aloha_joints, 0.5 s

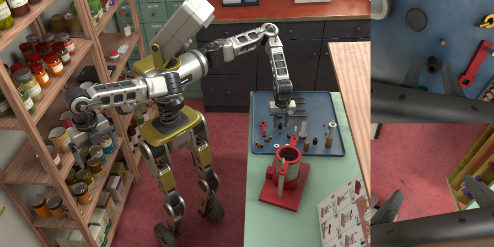R joints 122 -16 74 102 53 105 84, 282 -436 1271, 0 0 -100, 0 100 0, 110. L joints 95 87 -120 120 -103 68 -6, 313 379 908, 0 0 -100, -65 -76 0, 35. Torso joints 481. Base. Camera 1108 -613 2031, -65 39 -65, 60 79 -11
[1.657, 1.511, -2.097, 2.087, -1.790, 1.186, -0.098, 0.32, 2.132, -0.274, 1.293, 1.782, 0.930, 1.827, 1.468, 1.00, 0.481, 0.000, 0.000, 0.000]

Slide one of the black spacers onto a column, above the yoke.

[1.659, 1.513, -2.096, 2.089, -1.789, 1.189, -0.099, 0.10, 2.132, -0.274, 1.293, 1.782, 0.929, 1.827, 1.468, 1.00, 0.481, 0.000, 0.000, 0.000]
